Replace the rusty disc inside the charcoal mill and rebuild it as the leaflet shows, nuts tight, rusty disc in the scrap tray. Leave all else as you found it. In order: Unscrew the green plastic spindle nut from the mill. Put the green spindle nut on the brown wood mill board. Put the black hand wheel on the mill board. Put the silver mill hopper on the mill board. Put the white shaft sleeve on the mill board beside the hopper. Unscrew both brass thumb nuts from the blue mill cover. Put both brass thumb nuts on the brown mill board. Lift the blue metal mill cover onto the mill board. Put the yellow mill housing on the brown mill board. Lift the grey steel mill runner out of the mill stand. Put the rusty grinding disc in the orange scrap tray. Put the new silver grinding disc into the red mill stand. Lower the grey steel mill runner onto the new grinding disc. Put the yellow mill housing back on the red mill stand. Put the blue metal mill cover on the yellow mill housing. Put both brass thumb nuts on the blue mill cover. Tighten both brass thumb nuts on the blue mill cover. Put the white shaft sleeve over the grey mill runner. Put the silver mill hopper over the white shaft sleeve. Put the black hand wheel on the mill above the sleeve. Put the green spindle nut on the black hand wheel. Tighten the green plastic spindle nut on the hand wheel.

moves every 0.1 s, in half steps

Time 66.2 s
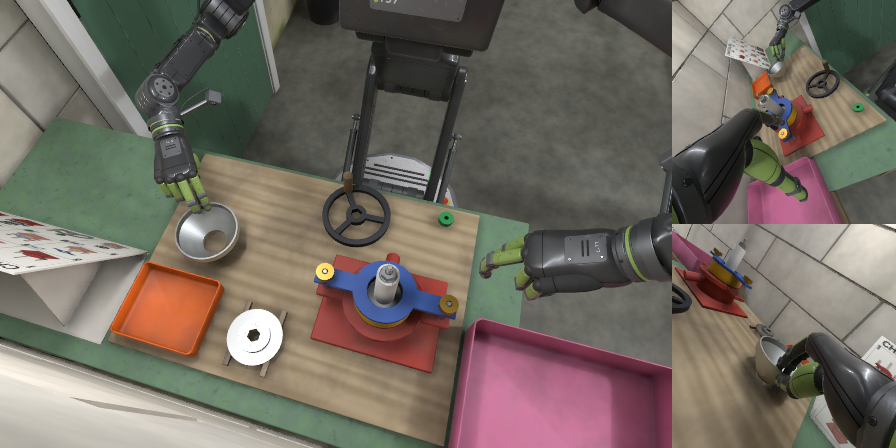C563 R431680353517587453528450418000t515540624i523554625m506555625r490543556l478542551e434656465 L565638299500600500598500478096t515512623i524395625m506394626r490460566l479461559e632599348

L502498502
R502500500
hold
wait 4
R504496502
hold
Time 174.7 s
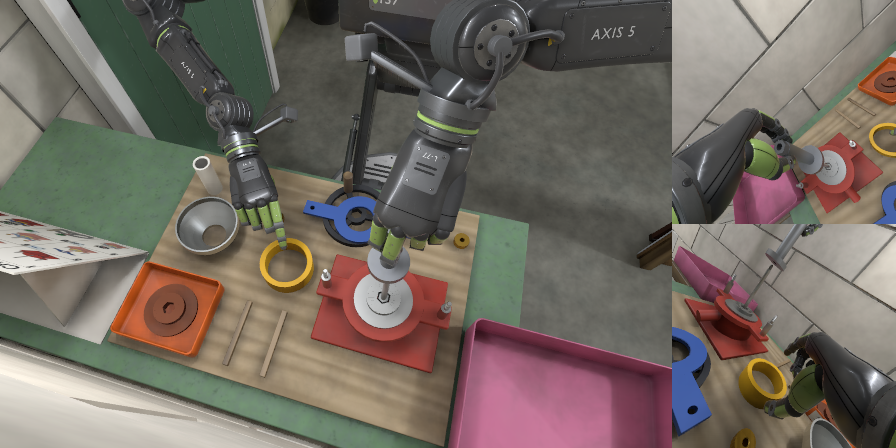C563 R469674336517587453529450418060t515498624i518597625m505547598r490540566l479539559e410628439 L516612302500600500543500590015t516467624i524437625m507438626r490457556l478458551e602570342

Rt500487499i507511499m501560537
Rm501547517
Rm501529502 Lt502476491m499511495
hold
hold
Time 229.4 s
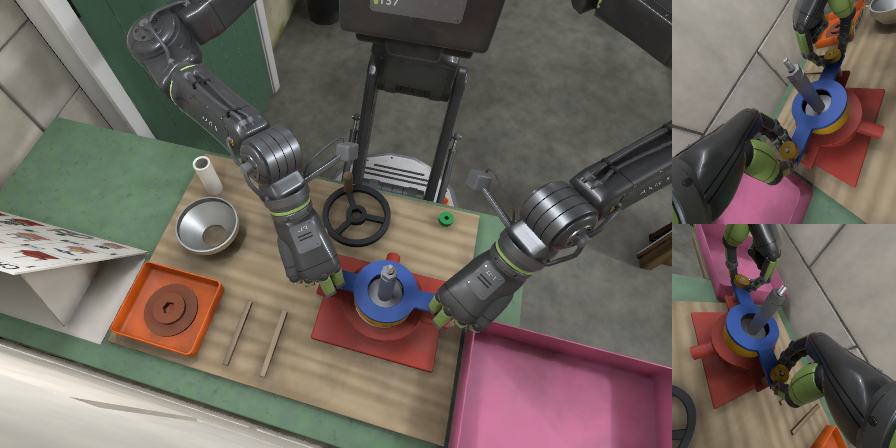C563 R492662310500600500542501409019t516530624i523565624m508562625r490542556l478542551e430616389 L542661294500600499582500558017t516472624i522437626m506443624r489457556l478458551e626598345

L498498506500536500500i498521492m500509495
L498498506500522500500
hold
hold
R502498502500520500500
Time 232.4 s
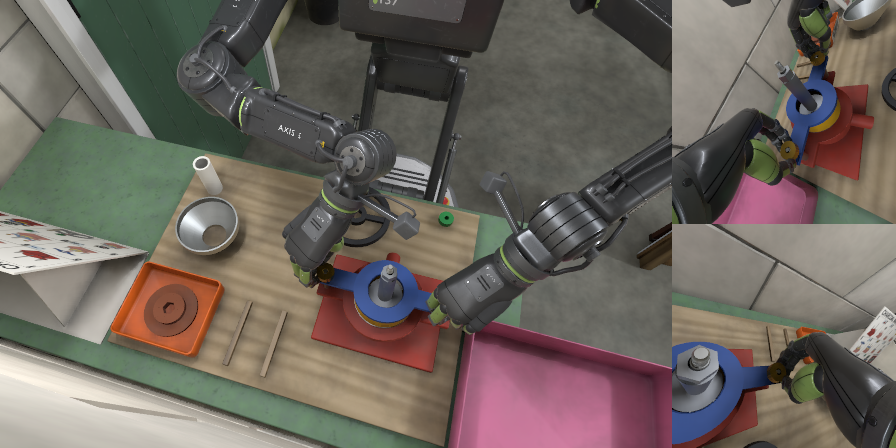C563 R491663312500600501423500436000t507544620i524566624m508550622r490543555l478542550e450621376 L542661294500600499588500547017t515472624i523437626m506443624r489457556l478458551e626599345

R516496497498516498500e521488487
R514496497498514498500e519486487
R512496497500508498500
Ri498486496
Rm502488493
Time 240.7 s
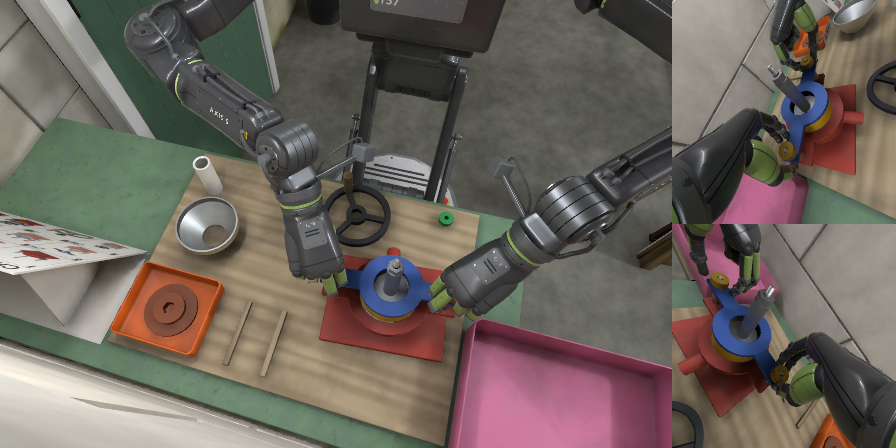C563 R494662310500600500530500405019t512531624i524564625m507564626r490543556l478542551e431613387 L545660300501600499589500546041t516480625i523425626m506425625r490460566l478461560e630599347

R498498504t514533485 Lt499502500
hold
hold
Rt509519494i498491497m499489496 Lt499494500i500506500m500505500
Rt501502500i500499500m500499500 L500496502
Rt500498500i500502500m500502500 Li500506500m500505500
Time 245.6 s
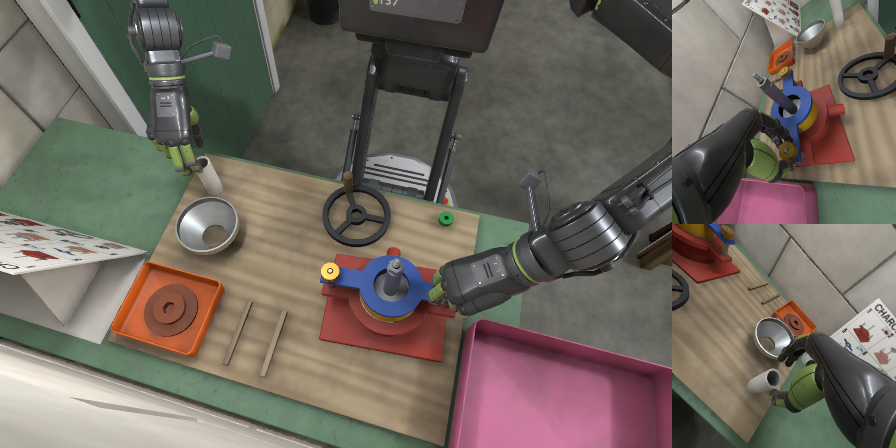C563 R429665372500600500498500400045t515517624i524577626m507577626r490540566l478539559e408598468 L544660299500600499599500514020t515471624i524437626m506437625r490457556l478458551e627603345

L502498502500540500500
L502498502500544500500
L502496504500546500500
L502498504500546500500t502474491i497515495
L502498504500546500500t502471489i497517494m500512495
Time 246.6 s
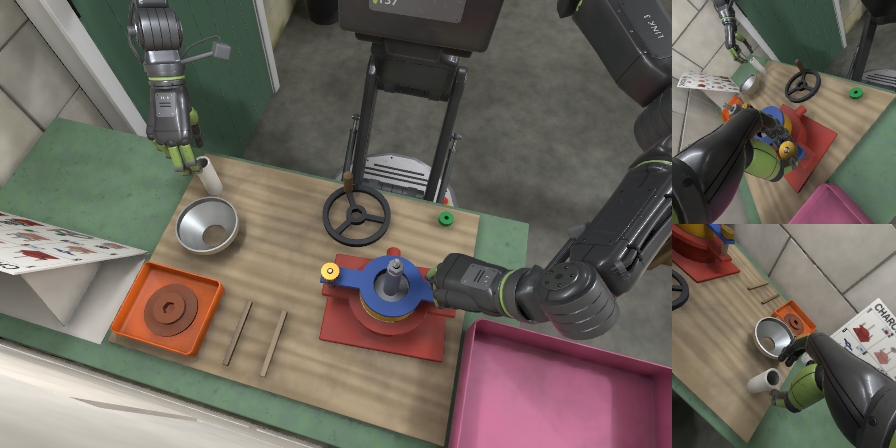C563 R429665372500600500498500400045t515517624i524577626m507577626r490540566l478539559e408598468 L544660299500600500580500440019t520471625i524436626m506438625r490457556l478458551e609607338

Lt497467485
hold
hold
hold
L502498502500502500500t497467486
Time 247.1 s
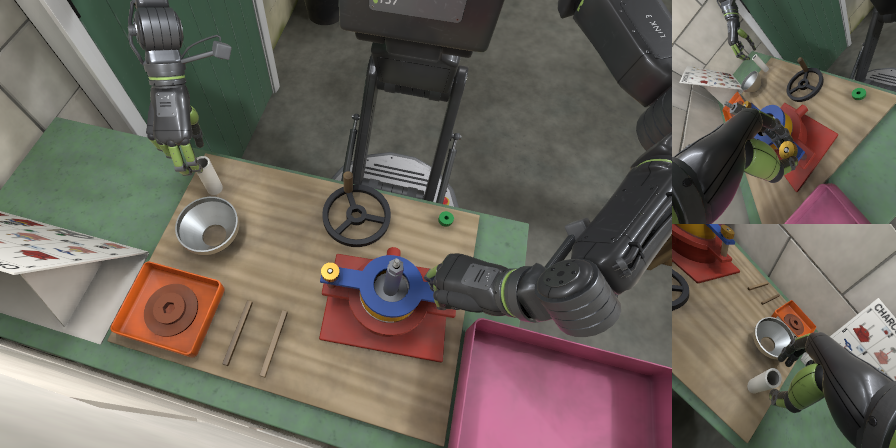C563 R429665372500600500498500400045t515517624i524577626m507577626r490540566l478539559e408598467 L544660299500600499583500445019t518471624i525437626m506437625r490457556l478458551e611607339

L504498502500514500500
L504498502500526500500
L502498502500532500500
L504496502500532500500t496467486
L504496502500522500500
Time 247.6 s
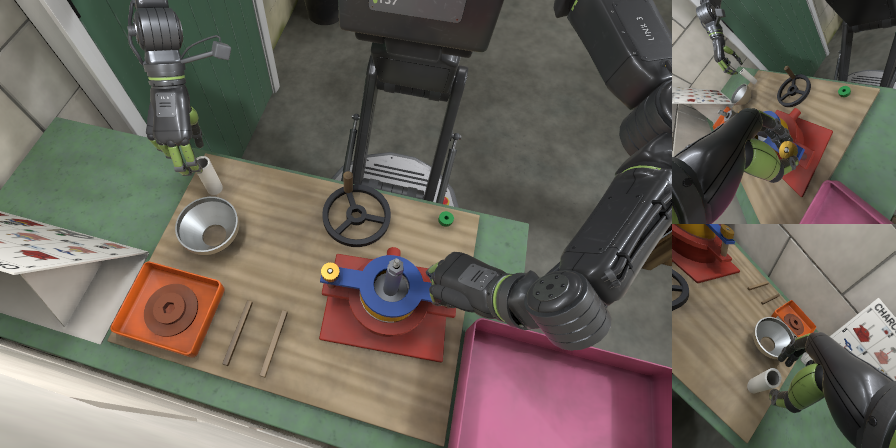C563 R429665372500600500498500400045t515517624i524577626m507577626r490540566l478539559e408598467 L544660299499600499570500429019t519471624i524436626m506438625r490457556l478458551e604608337

hold
Lt494467486m500512495
hold
hold
R504512500 Lt495483494i498510497m500506497
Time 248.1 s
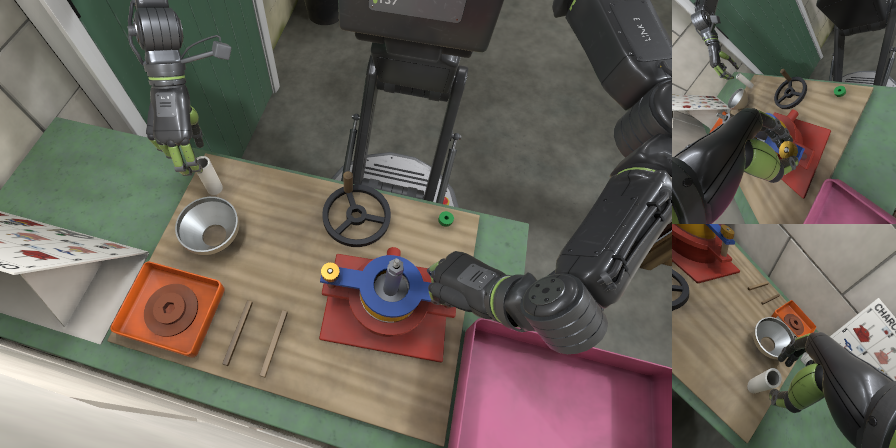C563 R429665372500600500498500400045t515517624i524577626m507577626r490540566l478539559e408598467 L544660299499600499568500427019t519471624i524436626m507437625r490457556l478458551e603607337

R506526500 Lt501500500i500501500m499500500
R506536500 Lt500502500i500498500m500498500
R504538500 L504498502498500500500t500504500i500496500m500496500
R504532500 Lt498509500i500490500m500490500r500501502l500501501
R502522502 L502496500500500500500t497516499i499484499m500481499r500503503l501502505
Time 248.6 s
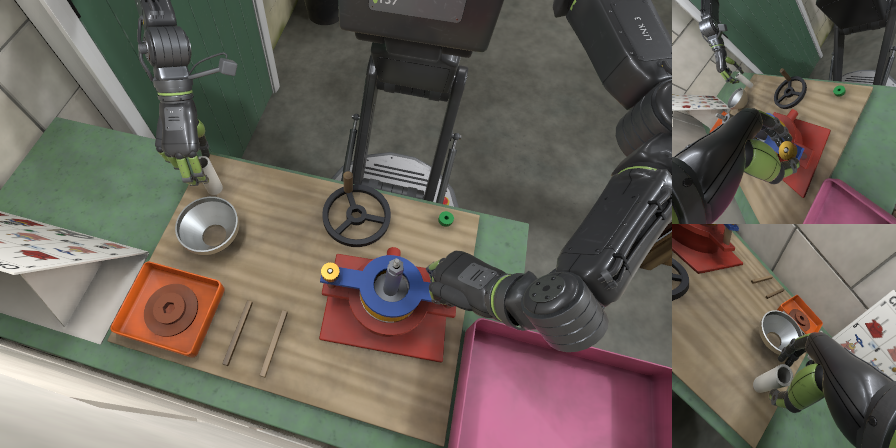C563 R430674371500600500498500400045t515517624i524577626m507577626r490540566l478539559e407600464 L544660299500600499568499427029t519476624i524431626m507432625r490457556l478459551e604607337

L502480500t497512500i499488499m500487500r500502506l500501504
R502500502 L502460502t497506500r500501504l501502504
L504434502i500499500l501501504e500464496
L506418502m500501500r500500502l501501504e504454500
L516424505500496500500r500500502
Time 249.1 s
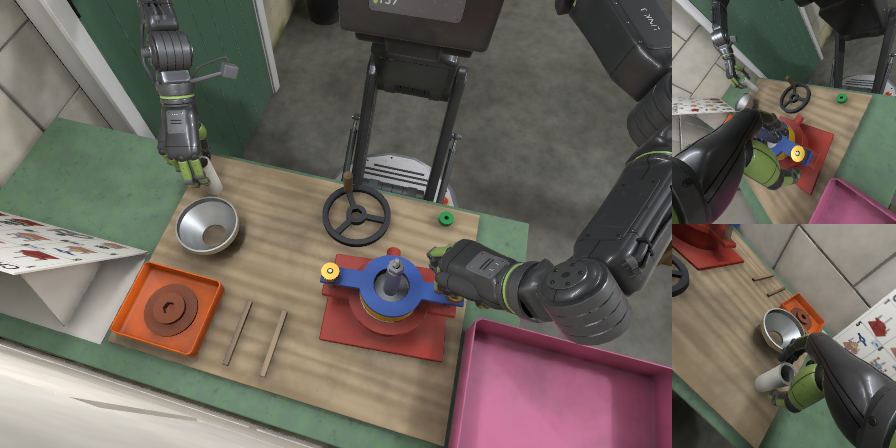C563 R430675372500600500498500400045t515517624i524577626m507577626r490540566l478539559e407600464 L544648299499600499568500427053t516487624i524419625m507419625r490460562l479461558e604601337

L528440509500490500500r500500502
L536460510500480500500r500500502l500500501
L540478510500472500500r500500502
L546490512502466500500r500500502
L550494512502464500500
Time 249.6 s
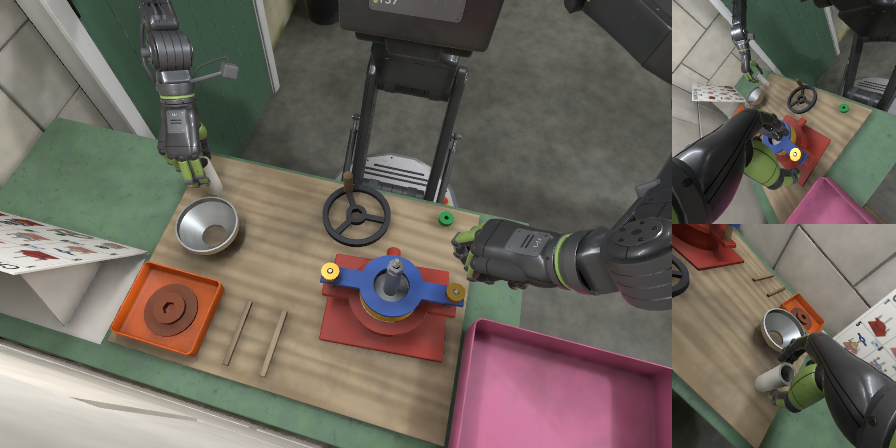C563 R430675372500600500498500400045t515517624i524577626m507577626r490540566l478539559e407600464 L553638302500600499581499442053t515487624i524419625m507420625r490460565l479461559e618597341

R502498500 L554498512500464502500
L553498514500466502500
L547498514502470500500
L540498512502474500500e545494530
L530500507500480500500
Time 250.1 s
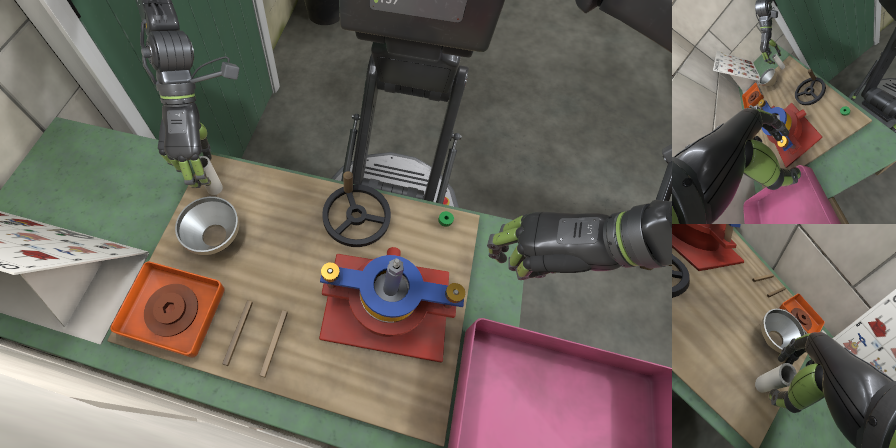C563 R430675371500600500498500400045t515517624i524577626m507577626r490540566l478539559e407600464 L566638305500600500595500468053t515487624i524419625m507420625r490460566l479461560e635598350

L520498507500488500500
L510498504500494500500
L504498502
hold
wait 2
Rt500505500i500494500m500494500
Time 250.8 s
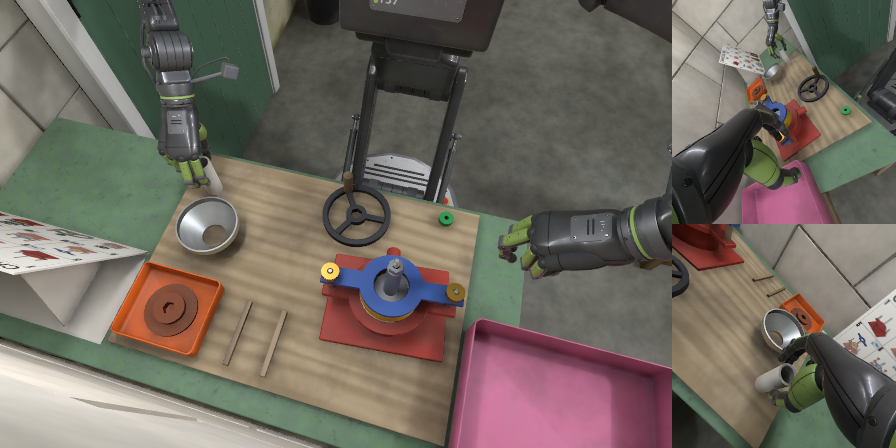C563 R430675371500600500498500400045t515517624i524577626m507577626r490540566l478539559e407600464 L568638305500600500597500474053t515487624i524419625m507420625r490460566l479461560e638597352

hold
Ri500494500m500494500
Rt500504500i500494500m500494500
Rt500504500i500494500m500494500
Rt500504500i500494500m500494500
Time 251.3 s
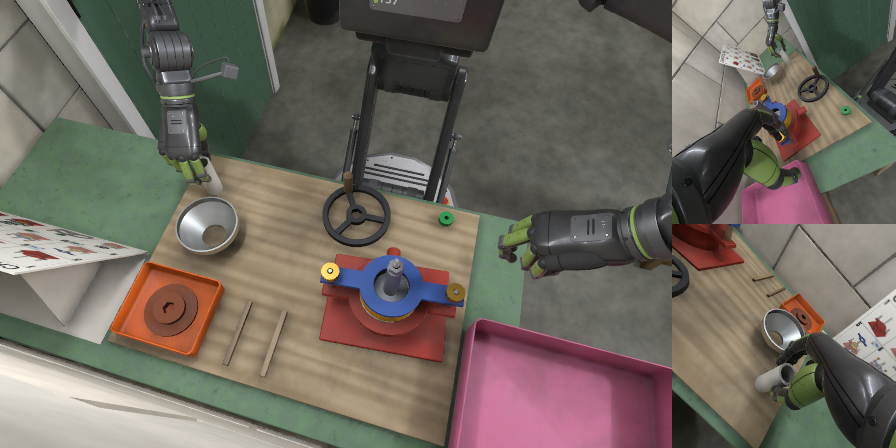C563 R430675371500600500498500400030t515523624i524567626m507568626r490540566l478539559e407600464 L568638305500600500597500474053t515487624i524419625m507420625r490460566l479461560e638597352

Rt500499500i500494500m500499500
Rt500501500i500498500m500498499
Rt501509498i499497499m500495498r500500499l501500500
Rt501517496i499495498m499493497r500500497l501500498
Rt502520495i499492497m499491497
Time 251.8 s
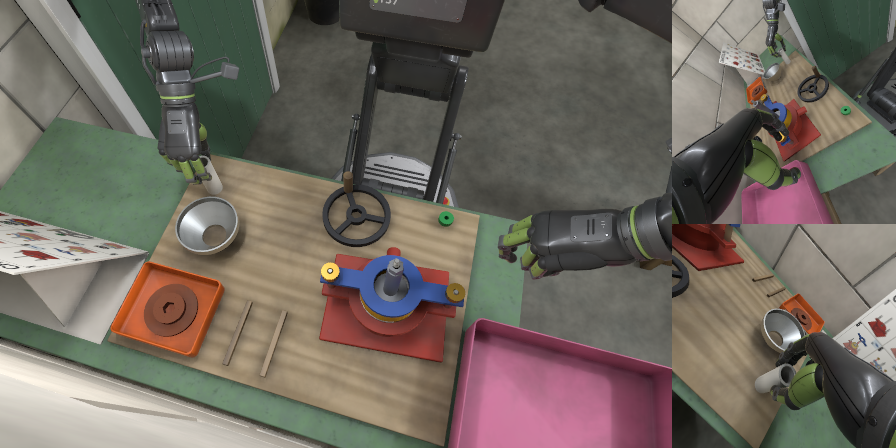C563 R430675371500600500498500400027t515523624i524564626m506566626r490540565l479539559e407600464 L568638305500600500597500474053t515487624i524419625m507420625r490460566l479461560e638597352

Ri499492497r500500497l501500497
Rm500490497r500500497
Ri498492498r500500497l500500498
Rr500500497l500500498
hold
Rt501518496r500501497l500501498
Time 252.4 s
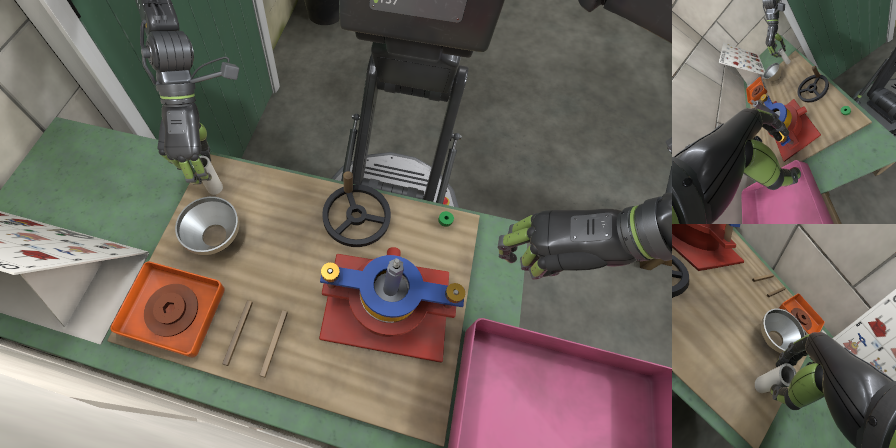C563 R430675371500600500498500400026t515524624i523564625m506566626r490540560l479540554e407600464 L568638305500600500597500474053t515487624i524419625m507420625r490460566l479461560e638597352

R502490502
R502476502r500501498l500501498
R500454502
R502430502500498500500r499501498l500501498
R502408502500496500500
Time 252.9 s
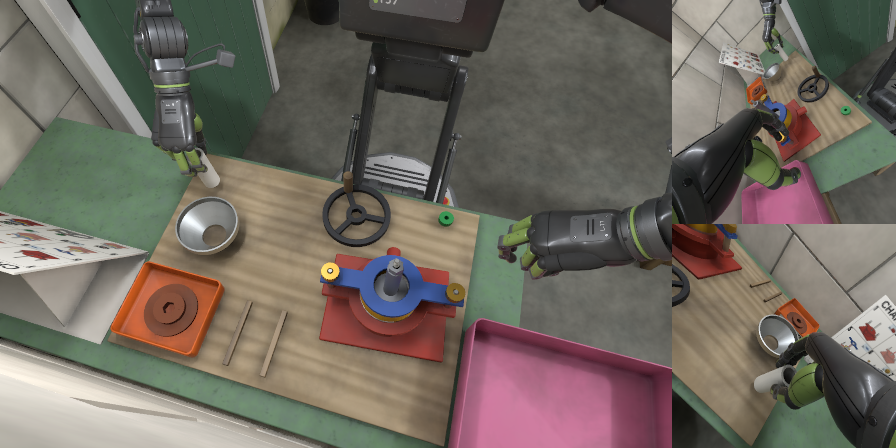C563 R430666371500600500499500400025t515524624i523563625m506566626r490541557l478541552e407598467 L568638305500600500597500474053t515487624i524419625m507420625r490460566l479461560e638597352

R502394502500496500500
R506390502500496500500t500518495m500490496r500502499
R510390496500496500500
R519392489500496500500
R529394481502494500500
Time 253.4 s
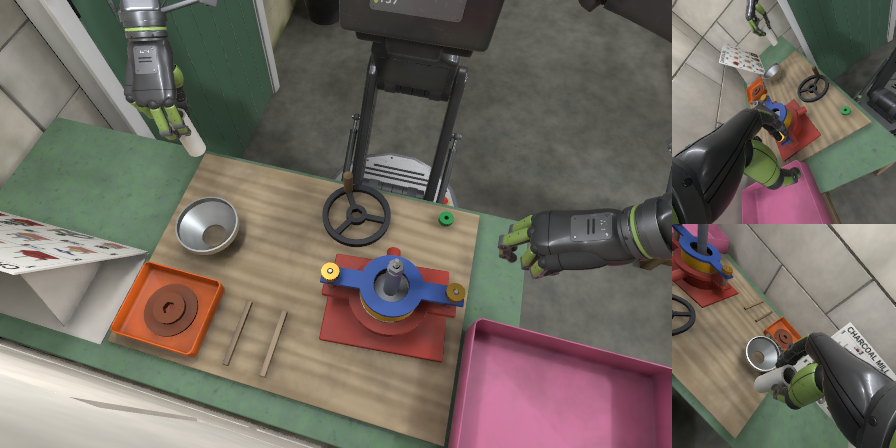C563 R432638370500600499502499400025t515524624i523563625m507566626r490543555l478542551e408597467 L568638305500600500597500474053t515487624i524419625m507420625r490460566l479461560e638597352

R543404472502494500500
R556416460500494500500
R568432451500494500500
R578448445500494500500
R585466440500492500500
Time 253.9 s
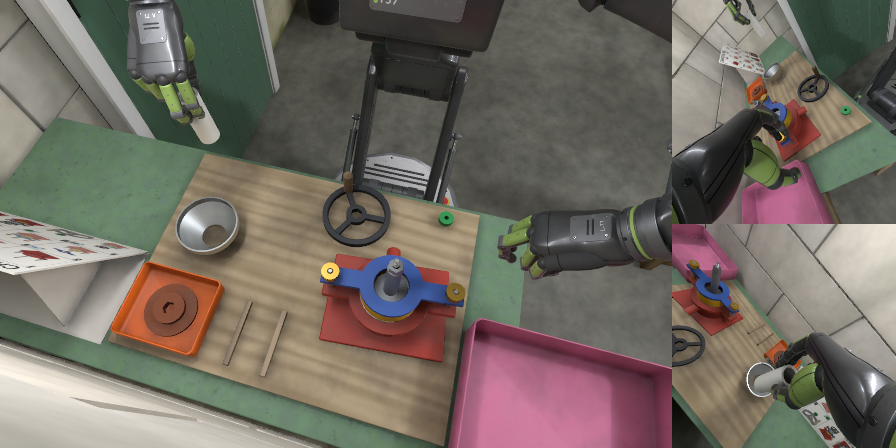C563 R447617358500600500508500400025t515524624i523563625m507566626r490543555l478542551e404598441 L568638305500600500597500474053t515487624i524419625m507420625r490460566l479461560e638597352

R589480438500492500500
R591488438500494500500e527472391
R589494438500494500500
R589496436498494502500
R589500436498494500500
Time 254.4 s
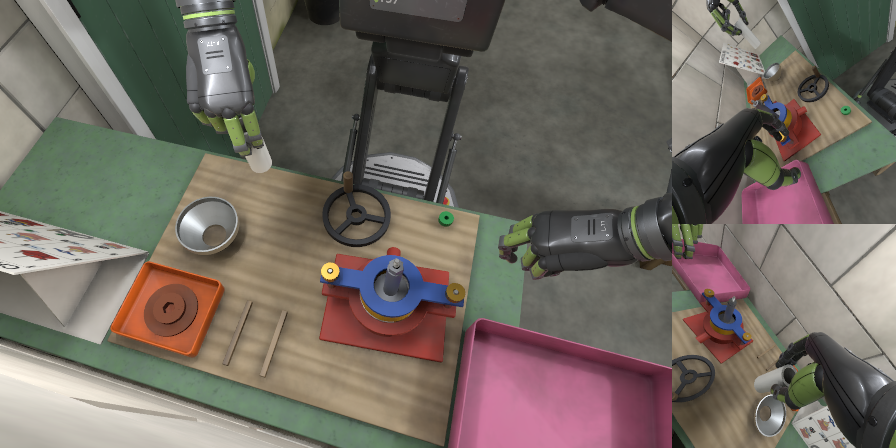C563 R471615341500600500514500401025t515524624i523563625m507566626r490543555l478542551e412594410 L569638305500600500597500474053t515487624i524419625m507420625r490460566l479461560e638597352

R589498436498494500500
R587496438498494500500
R587496438498494500500e566488421
R587496438e571484427
R587498438498494500500e577486431
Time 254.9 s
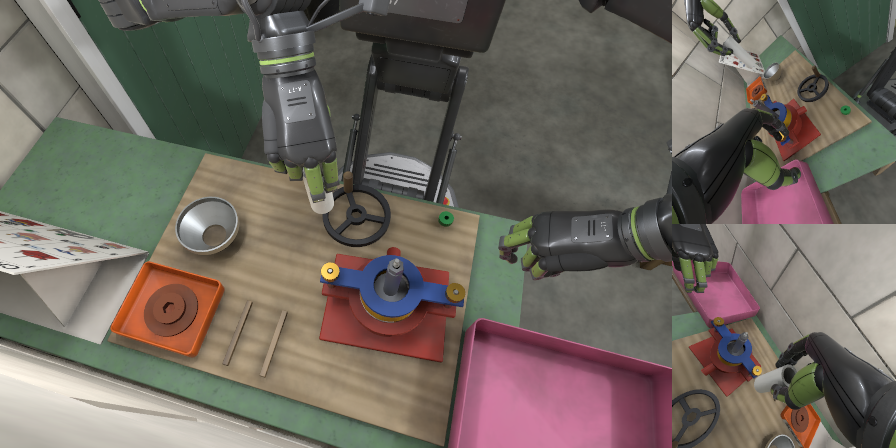C563 R495615323500600500519500402025t515524624i523563625m507566626r490543555l478542551e430591387 L569638305500600500597500474053t515487624i524419625m507420625r490460566l479461560e638597352

R587496438498494500500e583490436
R583496440498494498500e583492444
R575498445498496498500e578494453
R558502457498496500500e564494467
R539512472
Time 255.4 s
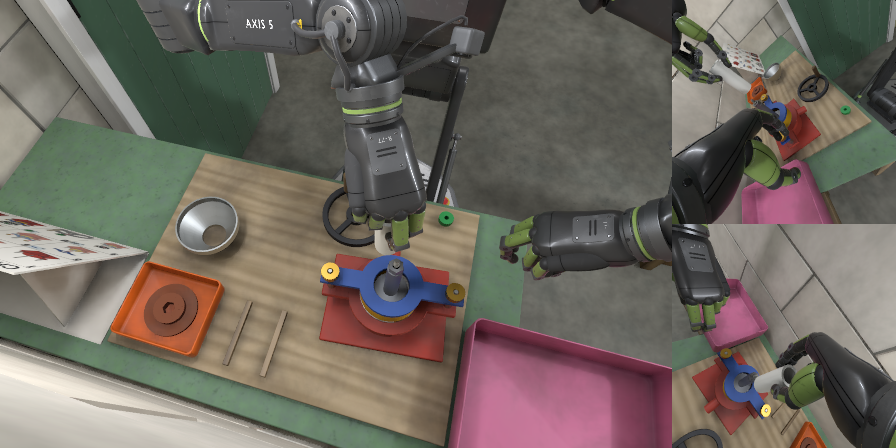C563 R517615307499600500524501403025t515524624i523563625m507566626r490543555l478542551e450588374 L569638305500600500597500474053t515487624i524419625m507420625r490460566l479461560e638597352

R521520485498498498500
R504524496
R498524500
R498524502
R500518504
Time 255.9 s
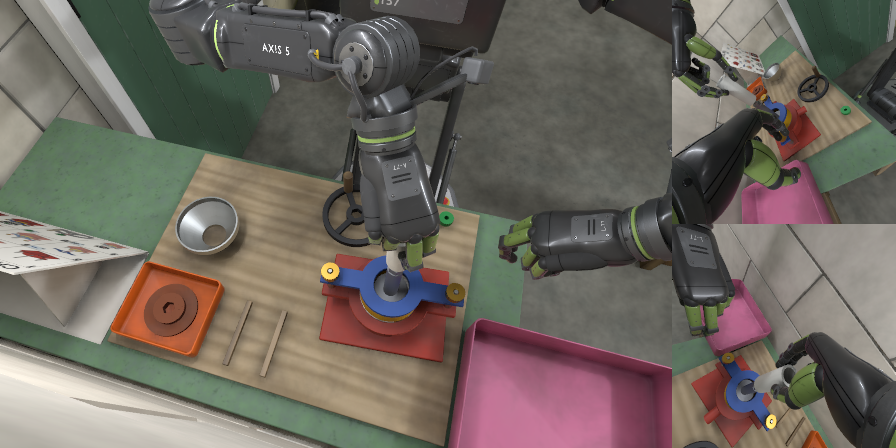C563 R520622305500600500525500403025t515524624i523563625m507566626r490543555l478542551e452592372 L568638305500600500597500474053t515487624i524419625m507420625r490460566l479461560e638598352

hold
hold
Ri500494498
hold
hold
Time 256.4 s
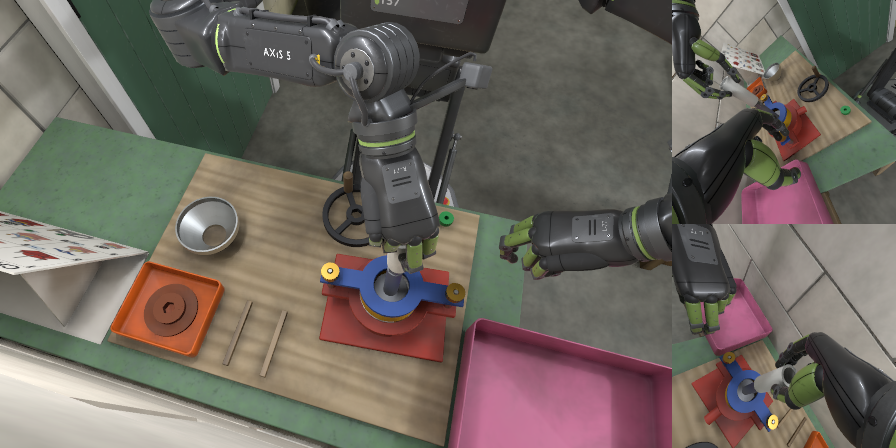C563 R520623305500600500525500403025t515525624i524563625m507566626r490543555l478542551e452593372 L569638305500600500597500474053t515487624i524419625m507420625r490460566l479461560e638598352

hold
hold
R494498504
Rm499489495
hold
hold
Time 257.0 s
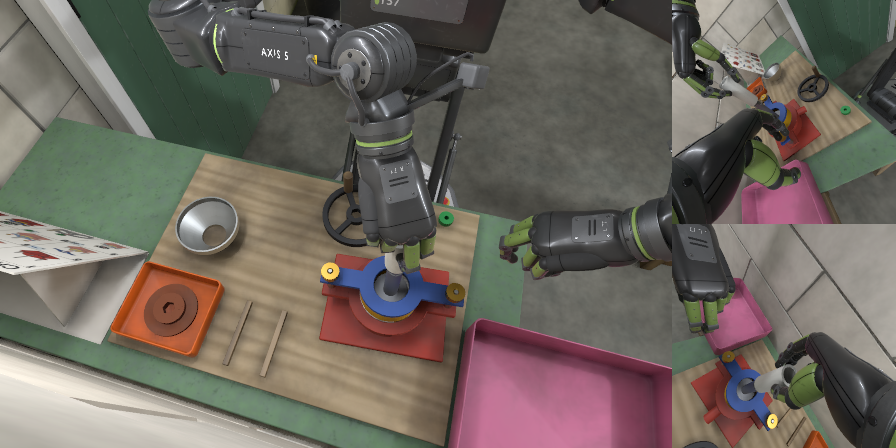C563 R519623305500600500525500403025t515525624i524562625m506566626r490543555l478542551e452593373 L569638305500600500597500474053t515487624i524419625m507420625r490460566l479461560e638598352

R500500502498500502500
R502504502496500508500
R504508504494500510500
R502508504494500508500
R500508504498500504500
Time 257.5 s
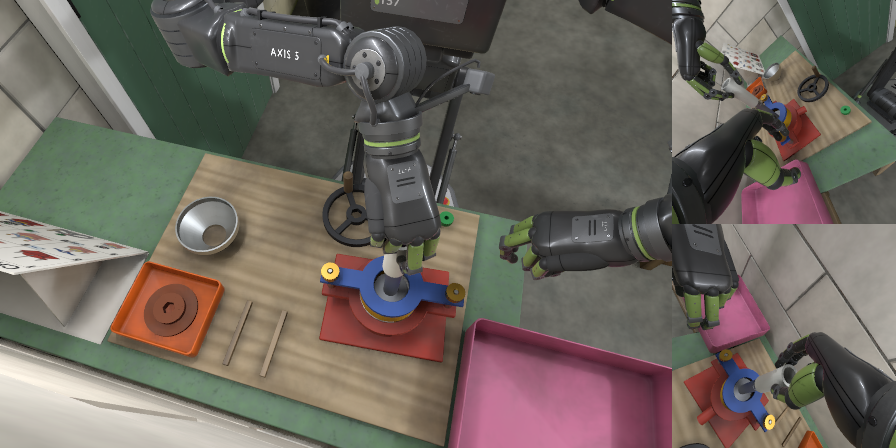C563 R520625305495600496525497403025t515525624i524562625m506566626r490543555l478542551e452593372 L569638305500600500597500474053t515487624i524419625m507420625r490460566l479461560e638598352

R498510502
R498514502
R498498502500500500500
R500496504
hold
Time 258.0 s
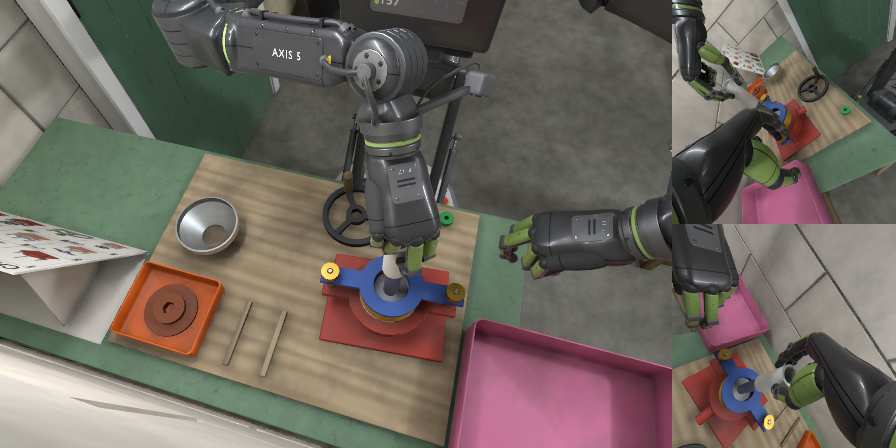C563 R520625304494600496525497403024t514526624i524562625m506567625r490543555l478542551e453593372 L569638305500600500597500474053t515487624i524419625m507420625r490460566l479461560e638598352

hold
hold
hold
R498494504
R498490502
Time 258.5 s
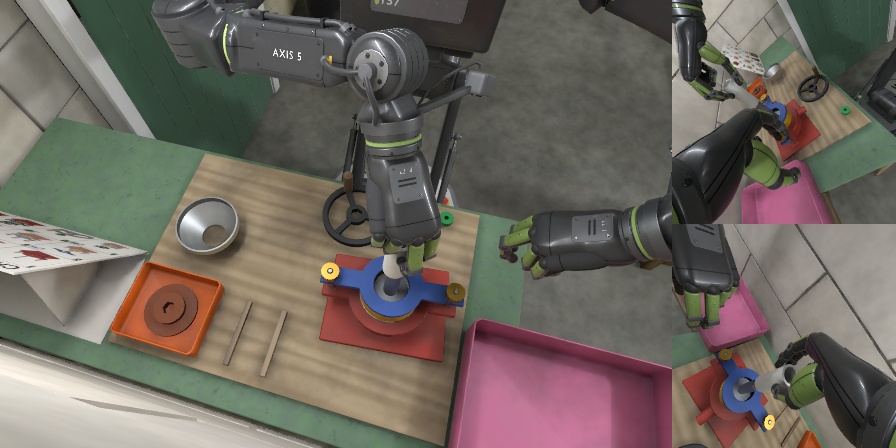C563 R520625305494600496525498403024t514525624i524562625m506567625r490543555l478542551e453593372 L569638305500600500597500474053t515487624i524419625m507420625r490460566l479461560e638598352

R498490502
hold
hold
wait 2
R500498504
R504500506
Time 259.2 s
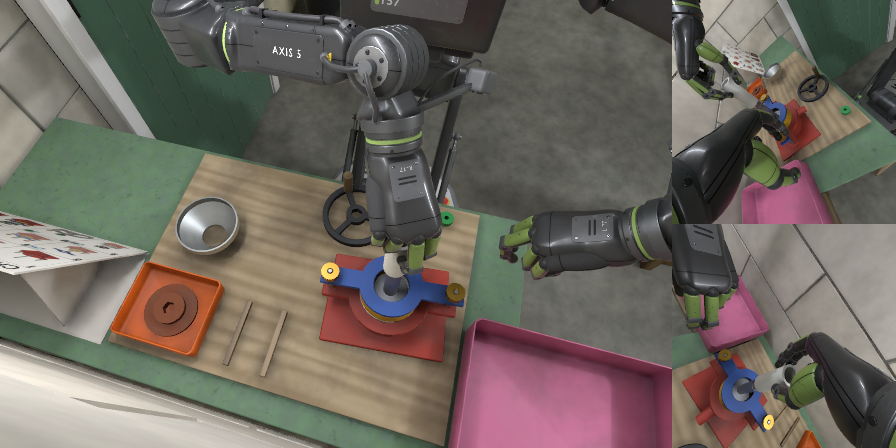C563 R520624305494600496525497403024t514525624i524562625m506567625r490543555l478542551e453592372 L569638305500600500597500474053t515487624i524419625m507420625r490460566l479461560e638598352

R504504506
R502508504
R500510504
R498510504
R498508502
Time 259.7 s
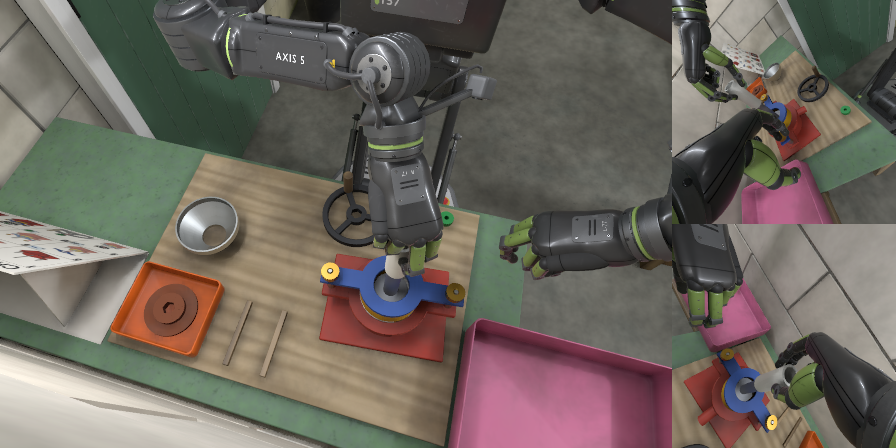C563 R520627305494600496525497403024t514525624i524562625m506567625r490543555l478542551e453594372 L569638305500600500597500474053t515487624i524419625m507420625r490460566l479461560e638598352

R498508502
R498510504
R498510504
hold
hold
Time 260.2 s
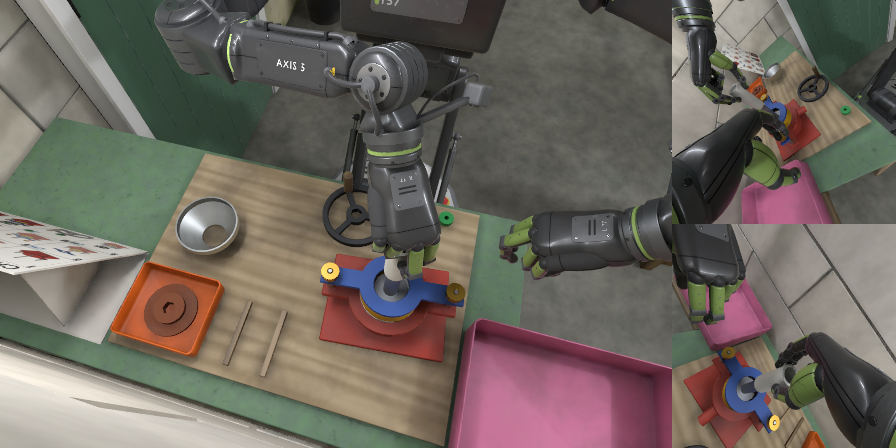C563 R520629305494600496525497403024t514525624i524562625m506567625r490543555l478542551e453595372 L569638305500600500597500474053t515487624i524419625m507420625r490460566l479461560e638598352

hold
R498514502
R498532502
R498550502
R498560502
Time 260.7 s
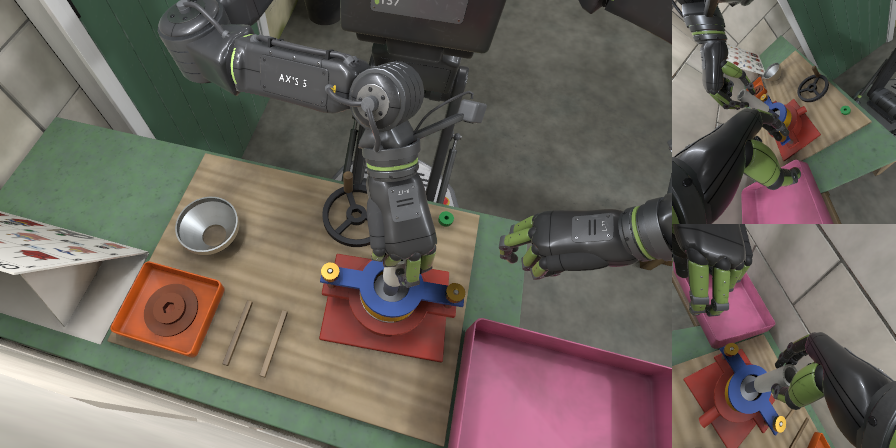C563 R520638305494600496525498403024t514525624i524562625m506567625r490543555l478542551e452599372 L569638305500600500597500474053t515487624i524419625m507420625r490460566l479461560e638598352

R498564502
R498558502e502528500
R498544502e502518500
R498530502
R498522502
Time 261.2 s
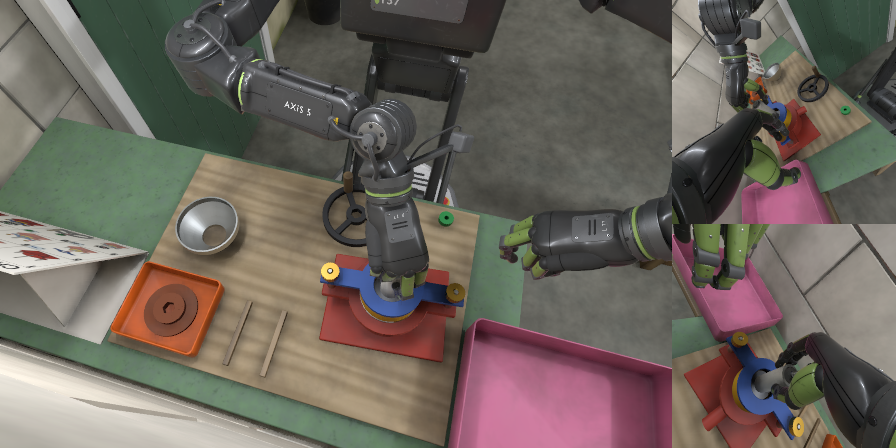C563 R520651305494600496525498403024t515525624i524562625m506567625r490543555l478542551e452606373 L569638305500600500597500474053t515487624i524419625m507420625r490460566l479461560e638597352

R498516502
hold
hold
hold
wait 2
Re504516500
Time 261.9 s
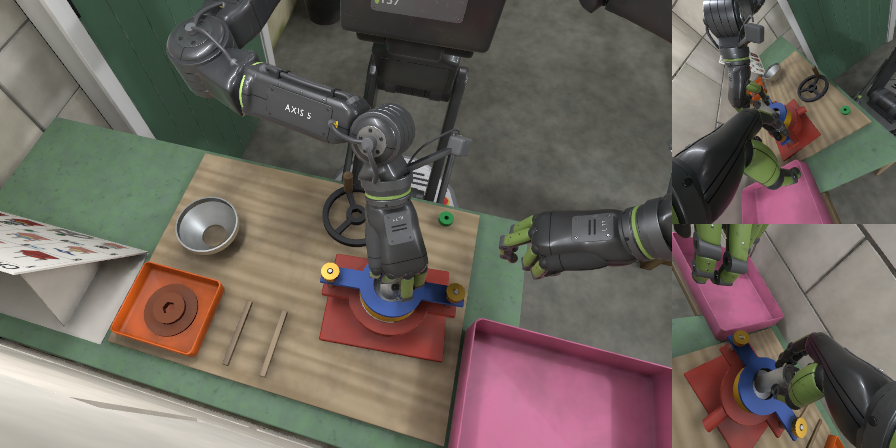C563 R520652305494600496525497403024t515525624i524562625m506567625r490543555l478542551e452607373 L569638305500600500597500474053t515487624i524419625m507420625r490460566l479461560e638597352

R498502502e510546502
Re518570505
Re526576507
Re532576509
Re538570510
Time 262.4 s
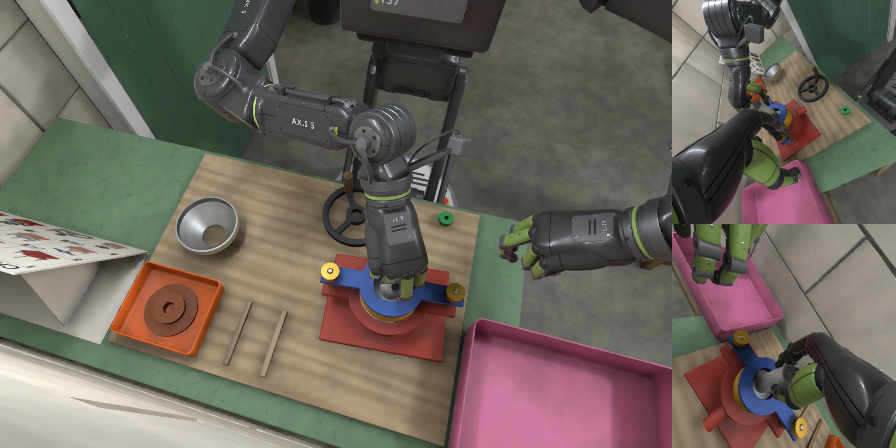C563 R521652305494600496525497403024t515525624i524562625m506567625r490543555l478542551e456623374 L569638305500600500597500474053t515487624i524419625m507420625r490460566l479461560e638597352

Re544568512
Re548564512
Re553560514
Re557554515
R498502500e561548517
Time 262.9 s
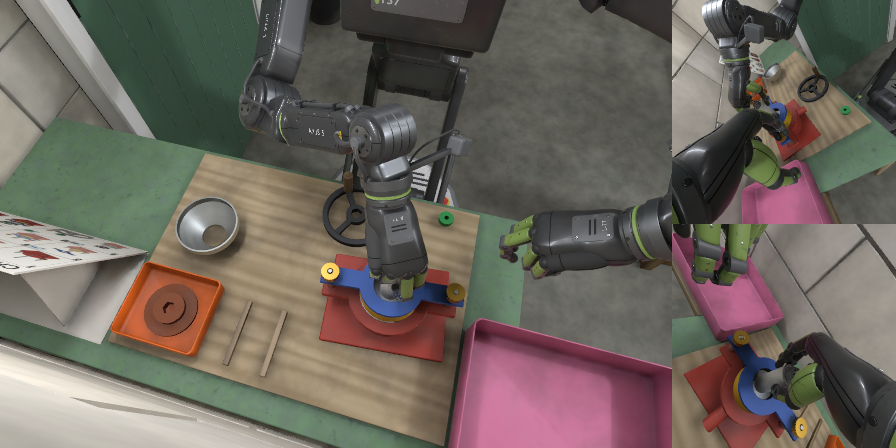C563 R521652305494600496525498403024t515525624i524562625m506567625r490543555l478542551e468639378 L569638305500600500597500474053t515487624i524419625m507420625r490460566l479461560e638597352

Re565544517
R496502502500500502500t501509498i499498499m500494498e549530514
Rt500501500i500501500m500501500e518510505
R498490502t500498500i500502500m500502500e494490494
R496470502t500496500i500504500m500504500e483472483
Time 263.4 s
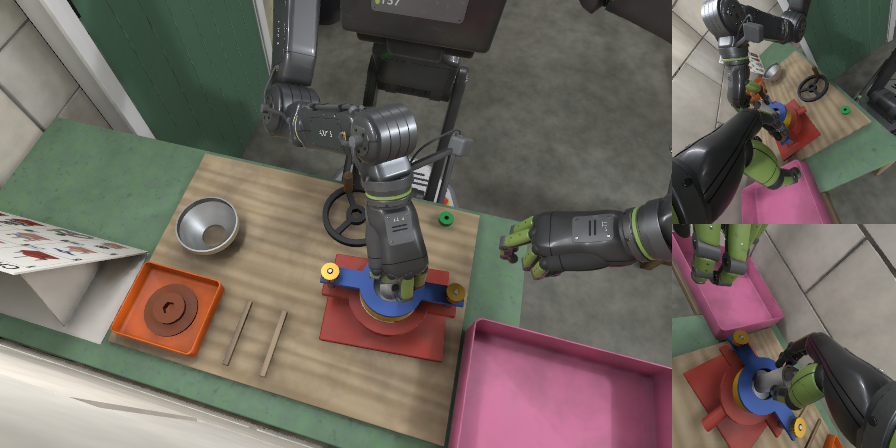C563 R520651305493600496525498403029t515522624i525564625m506568625r490543555l478542551e477644380 L569638305500600500597500474053t515487624i524419625m507420625r490460566l479461560e638598352

R498442502t500492500i500513500m500509500r500499502l500499501e473450473
R500418504t500491500i500514500r500496503l501497503e466426462
R498416508t500495500i500509500r500499505l501498505e465422466
R492430510t500501500i499503500r500499504e469434477
R475452517498500498500t500502500r500500507l500500502e456456492
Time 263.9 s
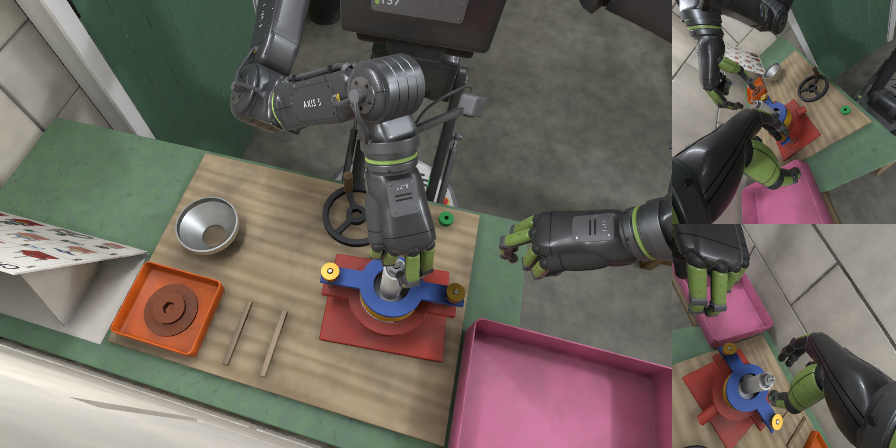C563 R519632306493600496525497403046t515516624i524577625m506577625r490541561l479539556e468628372 L569638305500600500597500474053t515487624i524419625m507420625r490460566l479461560e638597352

R451476528494498498500t500502500r500499505l500501503e429478511
R428490541492498496500r500500504e405492530
R412496550492498494500l500500503e400508546
R405498556490498494500e407524558
R403500556490496496500
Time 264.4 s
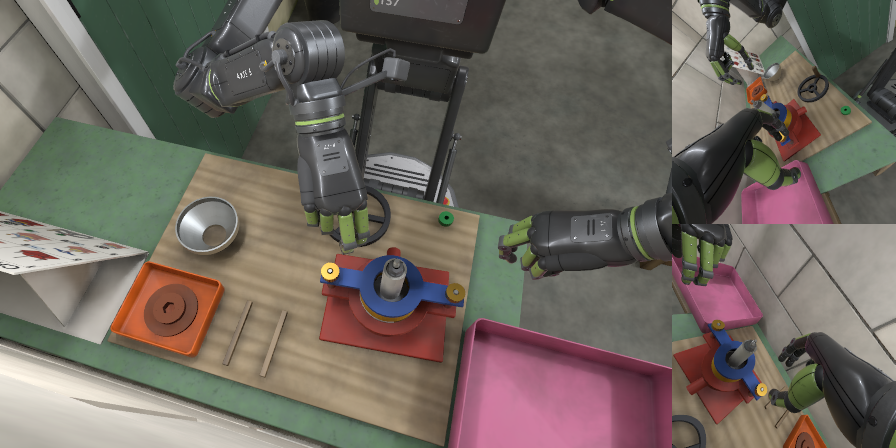C563 R498631317498599487526488404045t515517624i524577625m506577625r490541566l478539559e445628382 L568638305500600500597500474053t515487624i524419625m507420625r490460566l479461560e638598352

R403500556490496496500
R404498554490498496500
R404498554490498496500
R401498556490498496500
R401500556490498496500
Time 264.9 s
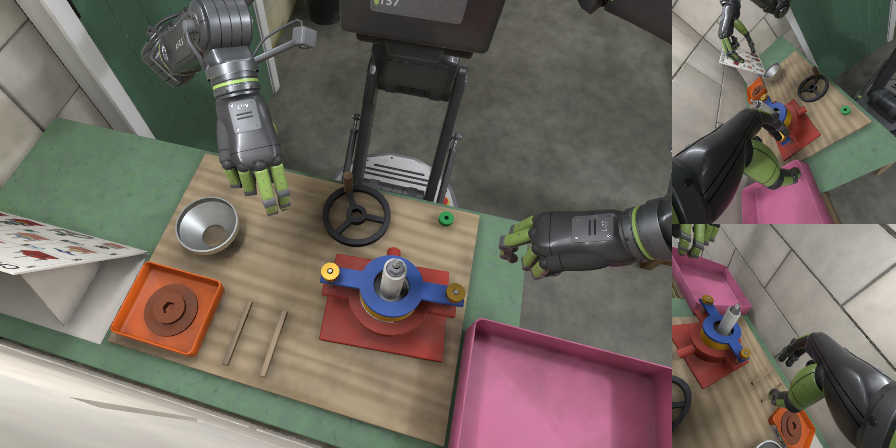C563 R472630331502597477528478407045t515517624i524577625m506577625r490541566l478539559e424633405 L569638305500600500597500474053t515487624i524419625m507420625r490460566l479461560e638598352

R401500556490498496500
R404504554488496493500
R406510554486496493500
R414518548486498493500e468470637
R430524539488498493500e473448623
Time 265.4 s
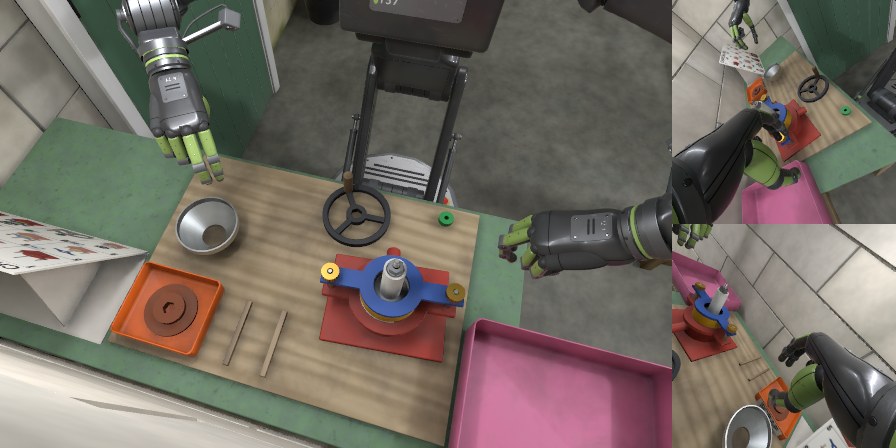C563 R448633344508594466529465411045t515517624i524577625m506577625r490541566l478539559e411631441 L568638305500600500597500474053t515487624i524419625m507420625r490460566l479461560e638598352

R443528531490498496500e477428607
R451532528490498496500e490440584
R455540524490498496500e499454568
R461550522492498496500e506484552
R463560522494498498500
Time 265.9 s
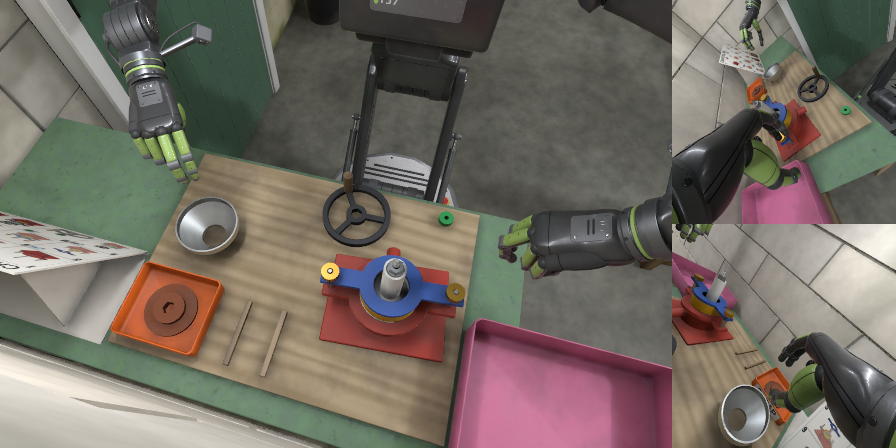C563 R435645350513590459529457415045t515517624i524577625m506577625r490541566l478539559e409617463 L568638305500600500597500474053t515487624i524419625m507420625r490460566l479461560e638598352

R467580521492498496500
R473592517490498496500
R483592511492500498500
R494580506494500498500
R500558502
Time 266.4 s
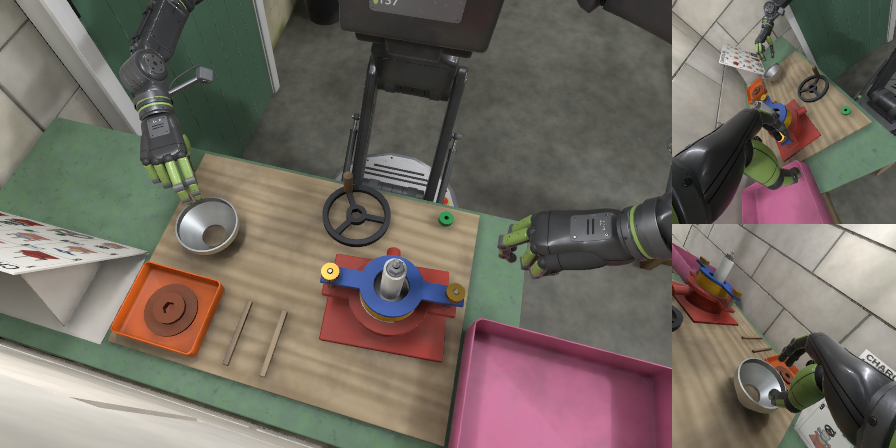C563 R430667353517587453528450418045t515517624i524577625m506577625r490541566l478539559e418638469 L568638305500600500597500474053t515487624i524419625m507420625r490460566l479461560e638598352

R502536502
R500514502
hold
hold
hold
R502498502
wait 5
R504498502
